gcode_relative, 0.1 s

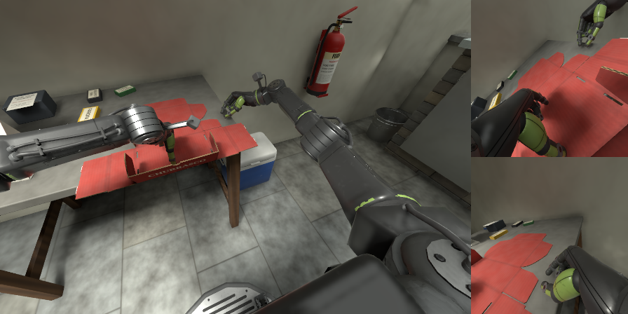R 705 -231 24, -4 78 -62, 99 11 7, 4, tips 15 33 124, 15 61 125, 6 43 75, -10 40 66, -22 39 60. L 565 -1 21, 8 -1 -100, -99 14 -8, 61, tips 15 5 124, 15 -99 125, 6 -44 75, -9 -40 66, -21 -39 59. Base. Camera 98 -32 424, 64 -26 -72, -38 -93 0

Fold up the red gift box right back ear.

T1 G91 G1 X-0.5 Y1.2 Z-3.4 A0.0 B0.0 C0.0 S4.9
T2 G91 G1 X-1.3 Y0.0 Z1.4 A-0.5 B-3.4 C-0.3 S61.0
